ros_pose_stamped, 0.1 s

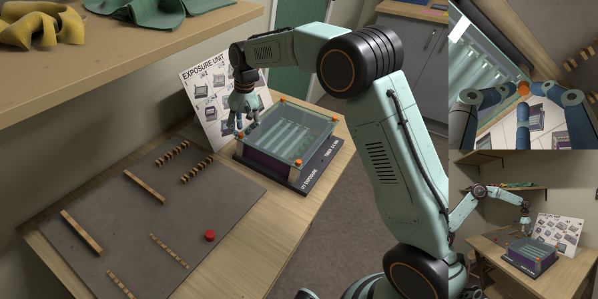R 508 -214 130, 0 -1 -100, 96 28 0, 24, tips 0 -19 147, 17 10 147, -18 10 147. Base. Camera 116 413 690, 44 -61 -66, -80 -60 2
pose: {position: {x: 0.5084, y: -0.2141, z: 0.1299}, orientation: {x: 0.600, y: 0.800, z: -0.002, w: 0.002}}
gripper: {position: 0.0237}
thumb: {thumb_x: 0.0000, thumb_y: -0.0194, thumb_z: 0.1466}
index: {index_x: 0.0166, index_y: 0.0099, index_z: 0.1470}
middle: {middle_x: -0.0181, middle_y: 0.0102, middle_z: 0.1466}
base: {forward: 0.0000, left: 0.0000, turn_left: 0.000}

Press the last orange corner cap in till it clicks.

pose: {position: {x: 0.5086, y: -0.2143, z: 0.1298}, orientation: {x: 0.600, y: 0.800, z: -0.002, w: 0.002}}
gripper: {position: 0.0147}
thumb: {thumb_x: 0.0000, thumb_y: -0.0144, thumb_z: 0.1466}
index: {index_x: 0.0116, index_y: 0.0069, index_z: 0.1470}
middle: {middle_x: -0.0141, middle_y: 0.0082, middle_z: 0.1466}
base: {forward: -0.0001, left: 0.0000, turn_left: 0.000}
